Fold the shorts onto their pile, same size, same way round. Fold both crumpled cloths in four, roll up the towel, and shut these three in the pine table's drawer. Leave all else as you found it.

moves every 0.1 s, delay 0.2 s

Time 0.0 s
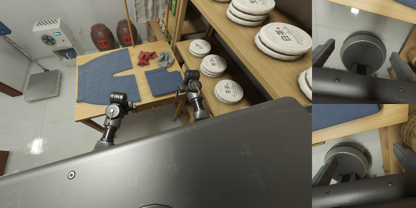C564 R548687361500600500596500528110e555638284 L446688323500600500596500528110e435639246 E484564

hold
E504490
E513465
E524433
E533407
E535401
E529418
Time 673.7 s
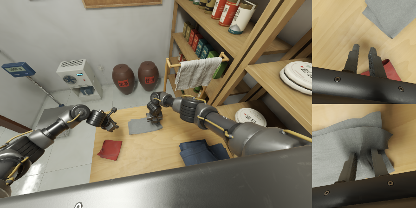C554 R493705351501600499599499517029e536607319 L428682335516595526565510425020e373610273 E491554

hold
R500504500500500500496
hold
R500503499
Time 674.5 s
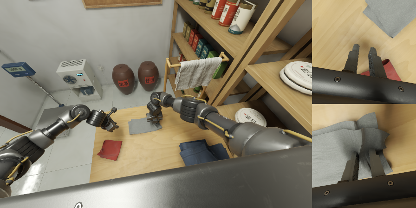C554 R493705351501600500598499517021e536607319 L428682335516595526565510425020e373610273 E491554

hold
R500503500500501500496
hold
hold
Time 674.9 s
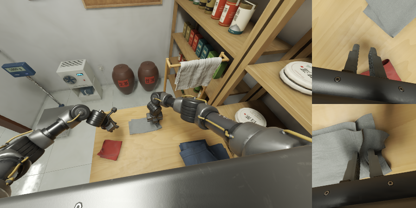C554 R493705351500600500598500517014e536607319 L427682335516595526565510425020e373610273 E491554

hold
R500504499500500500494
hold
R501503499500500500497
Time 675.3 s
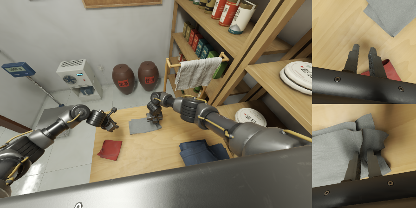C554 R493705351501600500599500517014e536607319 L428682335516595526565510425020e373610273 E491554

hold
R501503500500500501497
R501504500
hold
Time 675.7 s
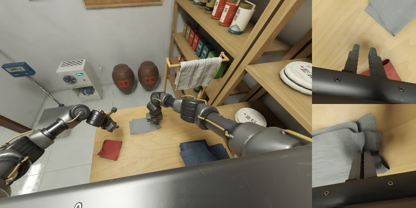C555 R493705350501600500599499517003e537607319 L428682335516595526565510425020e373610273 E491554

hold
hold
R500500500
R500498500500500501500
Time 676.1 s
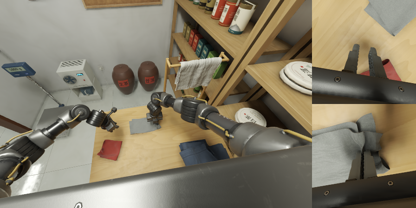C554 R493705351500600500599500517003e537607319 L428682335516595526565510425020e373610273 E491554

R499494499500500503500
R498489499501500505500
R495483499501500506500
R493481498501500507500
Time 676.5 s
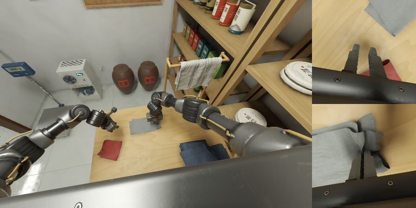C555 R492704350498600500599502517003e539607319 L428682334516595526565510425020e373610272 E491554

R490482498501500508500
R489485498501500508500
R486487497501500508500
R484487497501500508500
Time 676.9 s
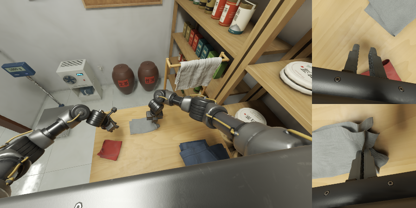C555 R489697350489599502598511517003e547608321 L428682335516595526565510425020e373610272 E491554

R481489496502500508500
R480490496502500508500
R479495495501500508500
R479498496501500508500
